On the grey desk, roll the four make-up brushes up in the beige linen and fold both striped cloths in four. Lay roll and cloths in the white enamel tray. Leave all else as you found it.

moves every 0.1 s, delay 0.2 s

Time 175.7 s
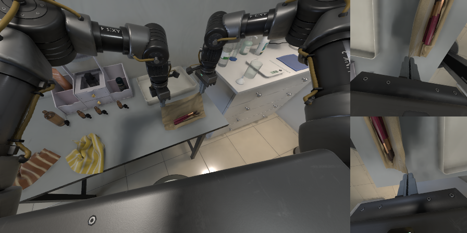C555 R530613369500600500458500591002e578523337 L479613345500600500542499409002e429522314 E489555

R491513519 L491513518
R491513518 L491513517
R492513516 L492513515
R493512513 L493513514
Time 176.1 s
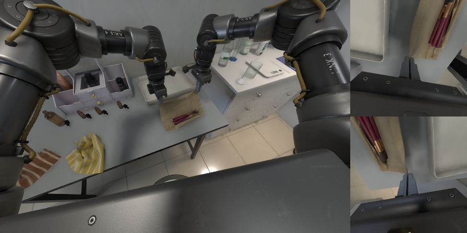C555 R526617376500600500458500591002e571526339 L475617352500600499542499409002e430525315 E489555

R494513512 L494513512
R495513511 L495513511
R496514510 L495514510
R496514509 L496514510
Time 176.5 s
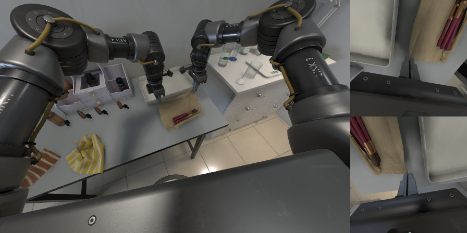C555 R523622382500600500458500591002e564531341 L472622358500600500542500409002e432530316 E489555

R497511506 L497511506
hold
L500500500
hold
